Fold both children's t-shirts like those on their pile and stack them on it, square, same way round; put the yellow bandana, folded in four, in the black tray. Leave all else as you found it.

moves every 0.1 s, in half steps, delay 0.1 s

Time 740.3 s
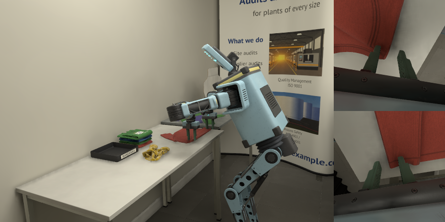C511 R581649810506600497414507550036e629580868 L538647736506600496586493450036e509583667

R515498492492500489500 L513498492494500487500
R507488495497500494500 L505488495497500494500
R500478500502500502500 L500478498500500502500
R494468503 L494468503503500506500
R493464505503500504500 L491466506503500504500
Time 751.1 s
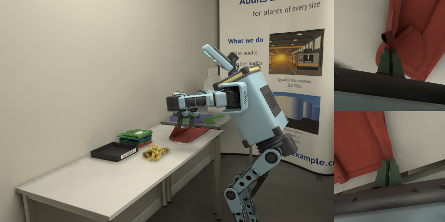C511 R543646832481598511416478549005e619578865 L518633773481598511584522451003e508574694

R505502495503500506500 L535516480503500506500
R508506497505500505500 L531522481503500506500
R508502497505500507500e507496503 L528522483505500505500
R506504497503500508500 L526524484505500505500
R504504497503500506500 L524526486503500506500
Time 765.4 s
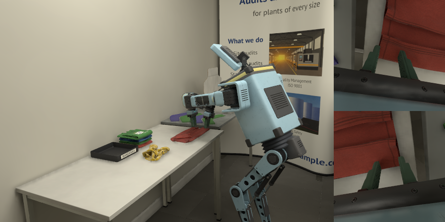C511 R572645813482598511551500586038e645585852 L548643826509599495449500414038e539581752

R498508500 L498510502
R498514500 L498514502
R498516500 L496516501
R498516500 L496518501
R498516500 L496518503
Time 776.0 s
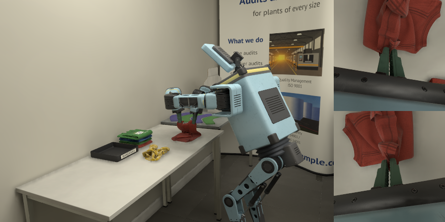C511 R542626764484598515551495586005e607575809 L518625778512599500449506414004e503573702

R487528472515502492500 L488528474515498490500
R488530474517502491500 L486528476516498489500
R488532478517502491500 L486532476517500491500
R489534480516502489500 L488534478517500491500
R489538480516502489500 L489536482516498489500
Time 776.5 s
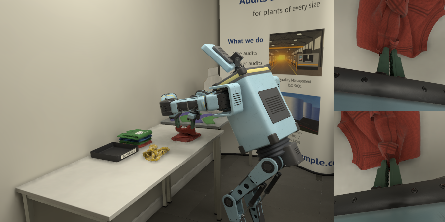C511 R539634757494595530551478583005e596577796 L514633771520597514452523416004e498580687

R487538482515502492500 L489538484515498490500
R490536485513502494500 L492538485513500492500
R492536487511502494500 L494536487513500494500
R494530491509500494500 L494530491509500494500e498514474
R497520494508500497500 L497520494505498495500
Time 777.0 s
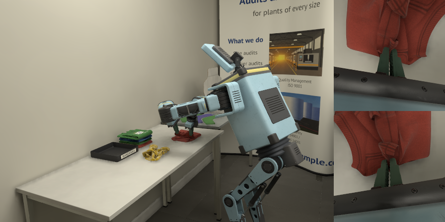C511 R537644753501591541551464579005e591581785 L512643767527593526454536419004e496587677

R500510498 L498510498
L500504500502500500500
hold
hold
R497502496 L497502494
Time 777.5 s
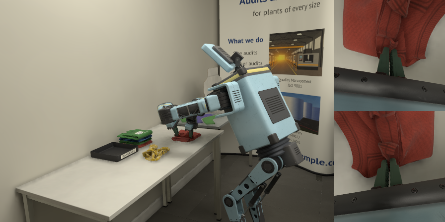C511 R537645753501591542551463578005e590582783 L512644767528592527455538419004e496588676

R494504491 L494504491
R492504487 L494504489
R492502489 L494502489
R497502492
hold
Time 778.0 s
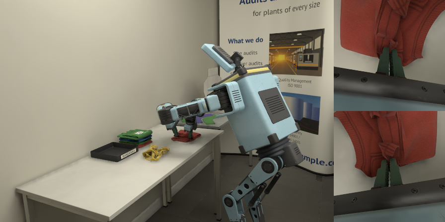C511 R535646751501591542551463578005e589582781 L510645765528592527455538419004e496588673

R500500500
hold
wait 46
R500500498498500500529 L498500498500500500530
R497500496 L497500496
R497498494496500503500 L497500494
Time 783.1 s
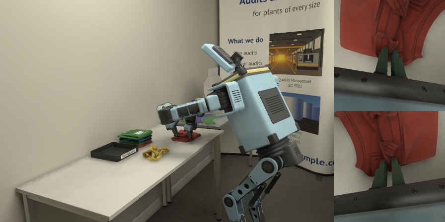C511 R535646750501591541551464578025e589582781 L510645764528592527455538419022e496588673

R495498493493498505500 L497498492
R494496491491498506500 L492496489
R492494489489498506500 L492492485
R492488485487498506500 L489488484498500500500
R492484485487498508500 L489484484496500503500
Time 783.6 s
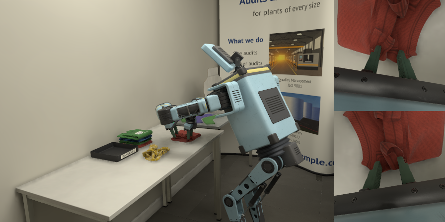C511 R533644747496594533551474582034e590583783 L508643761528592527455537419034e495587670

R494478489487500508500 L492478485496500503500
R497470492485500508500 L492470487494500503500
R500462500485498508500 L495462493491500506500
R505460507485498508500 L500458498489502508500
R508466511487498506500 L503464504489502506500
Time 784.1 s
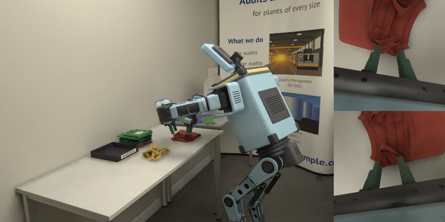C511 R533636746488597521552489585034e594581790 L507634758524595521453530417034e494582670

R508474511490498504500 L501474504492500503500
R503486508 L500486502496500503500
hold
hold
hold
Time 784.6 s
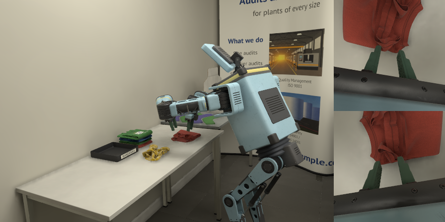C511 R534632748486598516551493586034e596580794 L507631759522596517452526416034e494580673

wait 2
R503500504500496502540 L500500500500496498540
R503498508498492502540 L502498500500492498540e498492498
R504498513498488500540 L502498500500488498540
R505498517496482501540 L504496497497486496500
R506498521496478501540 L506496497497482494500
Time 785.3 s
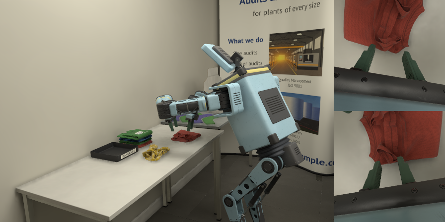C511 R534632750484598514545494589034e598580798 L507631759522596518458526413071e494579672

R508498525496474501540 L506496499497478494500
R509498529494470501535 L508496499497474494500
R509498531494466501500 L510496498497472494500
R507500531494466501500e532496535 L510498500499472494500
R507500531492464501500e534496533 L510498500499470494500
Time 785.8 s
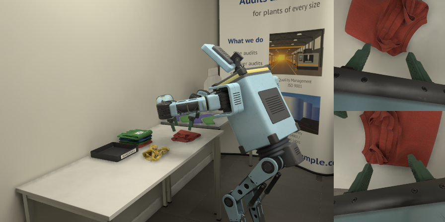C511 R536631757480598505519499598075e606580807 L510629758523595521480526405075e494580670

R505500532492464501500 L512498500497470494500
R505500530494464501500 L512498502497470492500
R506502527494464501500 L512500502497470492500
R505498528494464503500 L512498502497468492500
R503500528494464503500 L515500504497468492500
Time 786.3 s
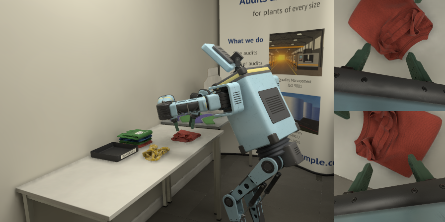C511 R538632766480598492485506599075e614581814 L513629759522594525509524403075e494580668

R500500526495464505500 L517500505497468492500
R500504526497464507500 L519502505495468493500
R498506527499464508500 L524504508494468491500e499498506
R499510529499464508500e518504513 L526506510496468490500
R499512529497464509500e518504511 L526506512496466490500
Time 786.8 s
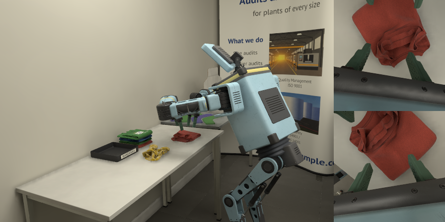C511 R538633773479596482453507588075e619583818 L518630760522593528540518410075e494580669

R496512527497464509500 L527506516494466491500
R498516525497464509500 L529508518494466491500
R497518521500464510500 L527510518495468493500
R497518517500464510500 L527510518494468491500
R498520512499464508500 L523512517494468491500
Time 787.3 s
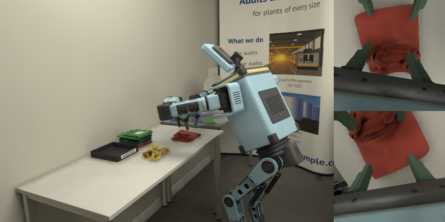C511 R538637779479594473426503567075e622586819 L525632765520593531566510426075e495582675

R497520509499466508500 L519512517496468490500
R499522504499478506500 L517514517497474492500
R498522502498490502500 L515516518497482494500
R500522500 L513518516497488496500
R500522498 L510518515497490496500
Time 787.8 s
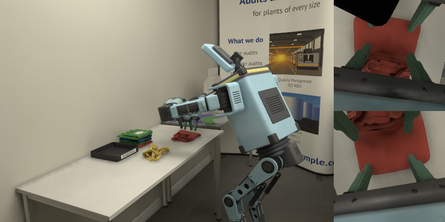C511 R537642781481593467414500551075e623590818 L530636769519593532582502443075e496586679

R500522500 L508518511500492498500
R500518500 L508516509500494498500
R500514500 L505512507498494498500
R500510500 L503508506
L501504504500498500500
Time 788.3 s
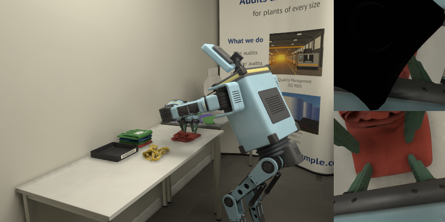C511 R537647781481593467414500551075e623592817 L532640772519593532586500449075e498588682

R500502500 L500502500
R500502500 L500500500
hold
hold
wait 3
R500502500e498492502
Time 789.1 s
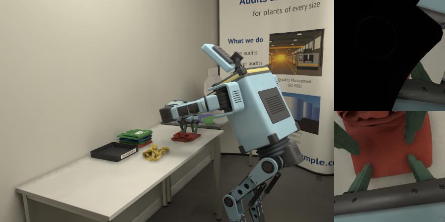C511 R537648781481593467414500551075e623593817 L532640772519593532586500449075e498588682

R500504500
hold
hold
hold
R500504500
R500506500
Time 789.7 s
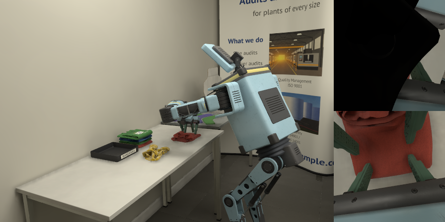C511 R537648781481593467414500551075e623592817 L532640772519593532586500449075e498588682

hold
hold
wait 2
R500504500
R500506500
hold
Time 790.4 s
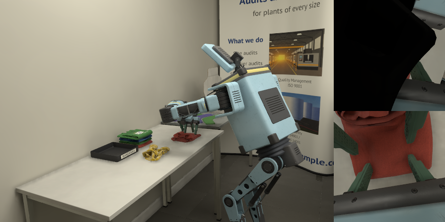C511 R537649781481593467414500551075e623592817 L532640772519593532586500449075e498588682

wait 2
L500506500
L500514500
L500520500
L500522498
L499522496e502506498
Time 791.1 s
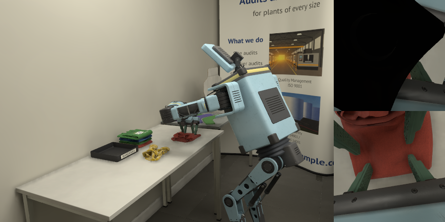C511 R537649781481593467414500551075e623592817 L532643772519593532586500449075e498590682

L497520494498500500500e500500498
L489514484494500503500
L481510471489500506500
L478504467485500508500
L480502467484500511500
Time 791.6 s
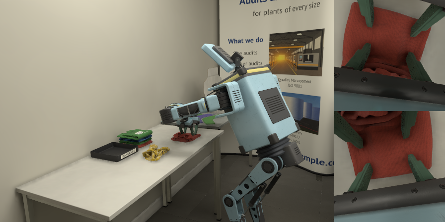C511 R537649781481593467414500551075e623592817 L529647768516595527586500449075e497589680

L481500469484500511500
L481500469483500509500
L478500467485500508500
L478500465489500508500
L480500465493500505500
